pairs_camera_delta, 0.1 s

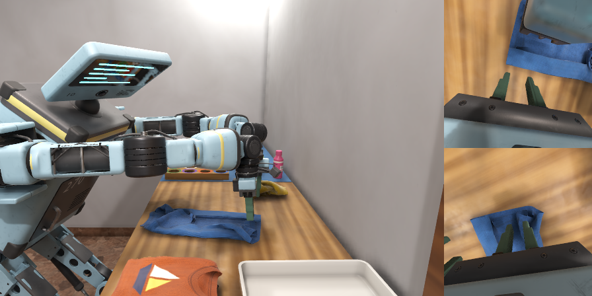R 86 202 903, 8 99 13, -14 14 -98, 21. L 101 155 1024, -4 100 2, -99 -4 11, 34. Base. Camera 455, 2 -98 -22

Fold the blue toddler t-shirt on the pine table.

R: position x=-1 y=-8 z=-7 rotation rx=+3.8 ry=-0.5 rz=+0.0 grip=+1 | L: position x=+0 y=+0 z=+0 | base forward=+0 left=+0 turn_left=+0.0
